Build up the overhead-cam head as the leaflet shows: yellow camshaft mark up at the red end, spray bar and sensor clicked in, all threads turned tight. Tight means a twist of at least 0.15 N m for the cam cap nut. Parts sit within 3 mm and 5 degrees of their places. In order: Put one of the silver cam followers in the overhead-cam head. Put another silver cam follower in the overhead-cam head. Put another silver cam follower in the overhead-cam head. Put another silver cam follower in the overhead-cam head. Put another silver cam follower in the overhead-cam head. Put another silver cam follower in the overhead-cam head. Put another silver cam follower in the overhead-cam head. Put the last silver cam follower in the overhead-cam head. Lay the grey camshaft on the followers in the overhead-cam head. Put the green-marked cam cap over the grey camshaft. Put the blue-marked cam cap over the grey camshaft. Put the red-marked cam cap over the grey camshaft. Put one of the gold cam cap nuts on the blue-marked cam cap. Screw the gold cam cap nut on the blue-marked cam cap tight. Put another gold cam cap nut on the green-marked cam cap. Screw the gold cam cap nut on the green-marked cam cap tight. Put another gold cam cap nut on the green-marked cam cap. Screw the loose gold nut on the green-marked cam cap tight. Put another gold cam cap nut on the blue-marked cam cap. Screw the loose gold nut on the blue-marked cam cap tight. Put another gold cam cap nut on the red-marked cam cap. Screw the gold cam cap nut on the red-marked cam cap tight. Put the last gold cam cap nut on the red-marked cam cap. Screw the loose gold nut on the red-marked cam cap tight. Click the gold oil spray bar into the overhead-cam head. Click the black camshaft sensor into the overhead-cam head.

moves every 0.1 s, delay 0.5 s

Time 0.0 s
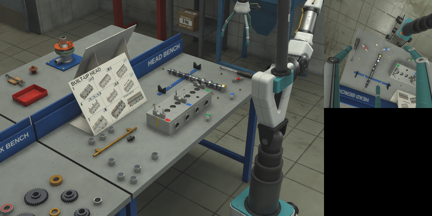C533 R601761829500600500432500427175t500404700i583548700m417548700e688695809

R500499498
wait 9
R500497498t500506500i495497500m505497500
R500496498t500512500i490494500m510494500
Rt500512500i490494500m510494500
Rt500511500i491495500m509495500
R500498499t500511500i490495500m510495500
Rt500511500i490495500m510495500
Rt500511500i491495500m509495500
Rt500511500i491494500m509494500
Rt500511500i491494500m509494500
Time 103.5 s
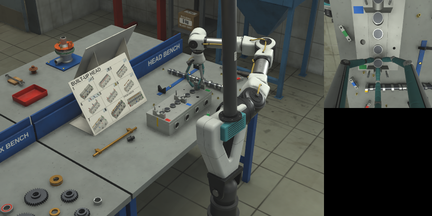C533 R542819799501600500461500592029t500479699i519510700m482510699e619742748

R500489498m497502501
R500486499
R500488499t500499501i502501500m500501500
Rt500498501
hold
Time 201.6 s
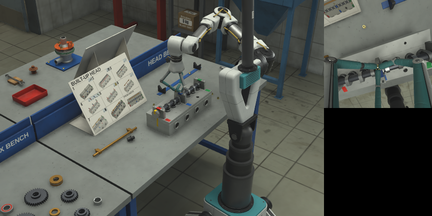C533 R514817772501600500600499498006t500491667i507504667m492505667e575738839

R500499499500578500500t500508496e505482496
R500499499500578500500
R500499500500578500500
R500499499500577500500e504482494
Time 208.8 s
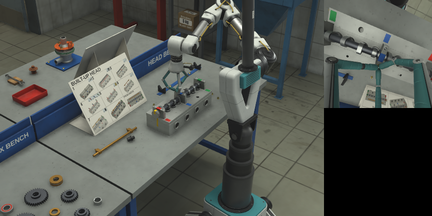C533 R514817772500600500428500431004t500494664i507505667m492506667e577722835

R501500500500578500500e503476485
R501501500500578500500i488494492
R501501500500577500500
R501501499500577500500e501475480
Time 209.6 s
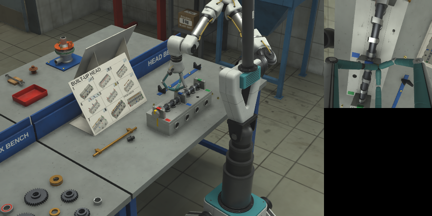C533 R513817772500600500442500582004t500493665i508505667m493506667e578708826

R501501499500490500500t500499499i501500500m499500500
R501501499501464500500t500498499i502501500m498501500e500513512
R501500499500441500500t500498500i502502500m498502500
R500500499500429500500t500497501i502502500m497502500e500525521
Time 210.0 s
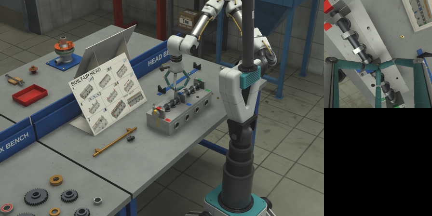C533 R513817772500600500513500599004t500493665i507505667m493506667e578700820

R500500499500424500500t500497501i502501500
R500500498500423501500t500497501
R500500498500422500500e500526519
R500499499500422500500t500499501i501501500
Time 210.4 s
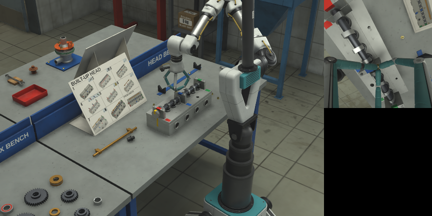C533 R514817772500600500503500600007t500492664i509505667m491506667e578701821

R500499499500422500500t500499501m499500500
R500499498500422500500t500499502e499523513
R500500498500422500500
R499499498501422500500t500499501
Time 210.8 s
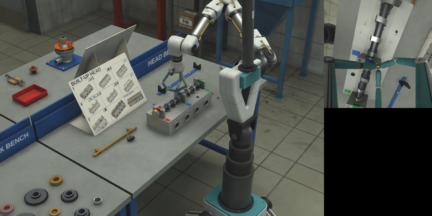C533 R514818772500600500428500569013t500488665i511507668m489508667e578709827

R499499498500423500500e498522510
R500499499500423500500m500499500
R500499499500423500500e501518509
R500500499500422500500
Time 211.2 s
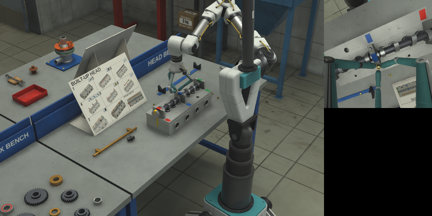C533 R514817773500600499401500489015t500487667i512508668m488508667e578717832

R500499498500422500500e499516506
R500499498501422500500
R500499498500422501500
R500499499500422500500e499517506
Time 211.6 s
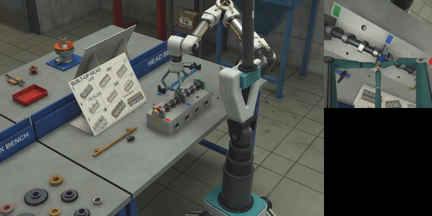C533 R513817772500600499435500424016t500486667i512508668m488508667e577724835

R500499499500422500500
R500499499501423500500
R500500498500423500500e500515505
R500500499500423500500
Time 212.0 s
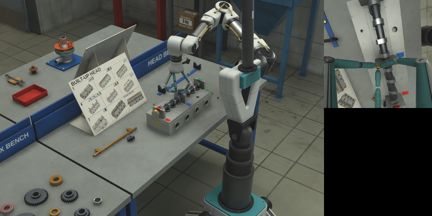C533 R514817772501600500527500404016t500486667i512508668m488507667e576729837

R500499499500434500500t500505500i496497500m504498500
R500499498500456501500
Rt500505500i496497500m504498500
Rt500499500i496497500m499500500
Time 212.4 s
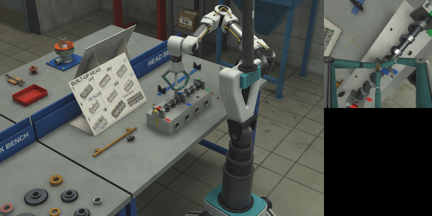C533 R514817772501600500591500458016t500486667i512508668m488507667e575735839

Rt500501499i498499499m502499499
Rt500505497i494497496m506497497
Rt500508495i493496494m509495495
Rt500507496i493496495
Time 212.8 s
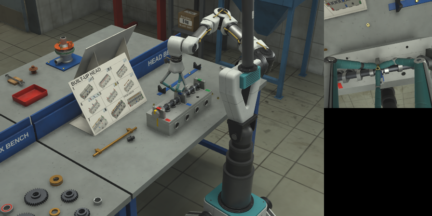C533 R513818772500600500597500523008t500490668i509505668m490506667e575739840

R500499499501503500500t500508495i491495494m509495494
R500499499500521500500t500512492i485491489m515491490e502494499
R500499499500542500500t500515490i482490487m518489487
R501499499500558500500t500514492i482489487
R501499499500566500500t500511495e503489498
